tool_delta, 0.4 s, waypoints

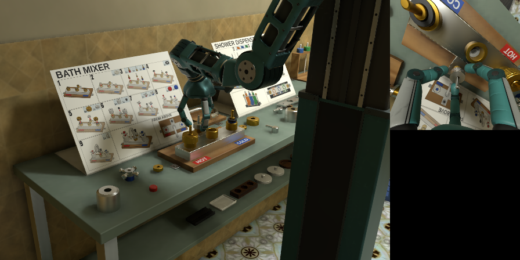R 18 452 1154, 0 100 0, -63 1 -77, 41, tips 0 -24 151, 27 16 152, -26 15 151. Base. Camera 526, 0 38 92, 100 -1 0

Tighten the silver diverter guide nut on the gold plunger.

R500502500499500464504t500494501i500500501m500500501 B500500500
